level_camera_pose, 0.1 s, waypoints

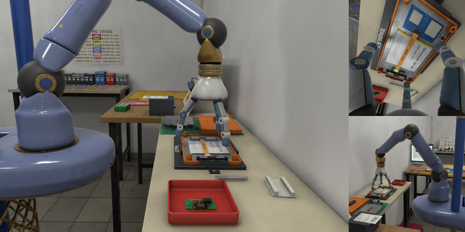R 91 189 651, 0 100 0, 100 0 -5, 136, tips 0 -77 148, 65 38 148, -66 38 149. Base. Camera 1047, 0 22 98, 100 -1 0
R523547413500600500600500495136t500500500i500500500m500500500 B500500500

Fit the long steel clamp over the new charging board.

R523547412500600500600500498142t500498499i504502499m496502498 B500500499
